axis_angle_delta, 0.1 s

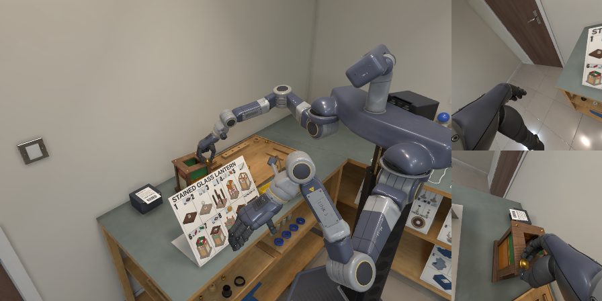R 531 -468 209, 0 0 -100, 98 -21 0, 18, tips 14 30 124, 24 63 125, 6 63 125, -10 40 59, -21 40 54. L 535 209 362, 0 0 -100, -100 0 0, 96, tips 15 12 123, 21 -106 124, 4 -106 125, -13 -107 122, -28 -104 102. Base. Camera 733 759 963, -20 -84 -49, -96 26 -4

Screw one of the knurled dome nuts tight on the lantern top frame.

right position: 0.0 0.0 0.0; rotation: 0.00 0.00 -1.00 15.2; gripper: 0.3; thumb: 0.2 1.1 -0.3; index: -0.1 -0.5 -0.1; middle: 0.0 -0.5 -0.2; ring: 0.0 0.1 -0.1; little: 0.0 0.0 -0.1
left position: 0.0 0.0 0.0
base: 0.0 0.0 0.0
